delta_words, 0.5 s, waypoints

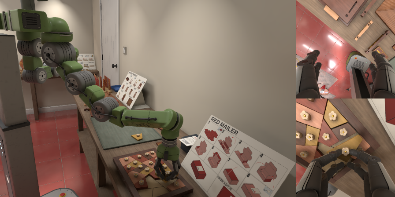R 103 570 727, 0 100 0, 95 0 -31, 17, tips 19 -16 146, 18 17 146, -18 11 144, -18 -11 144. L -602 430 1699, 0 100 0, 90 0 -43, 126, tips 18 74 147, 18 -74 147, -18 -74 147, -18 74 147. Base. Camera 640, 1 30 95, 100 -4 0

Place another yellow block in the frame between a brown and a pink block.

R right 3 down 7 away 2 tipaway 0 close 15t500504499i500495498m500501500r500500500 L right 0 B500500500
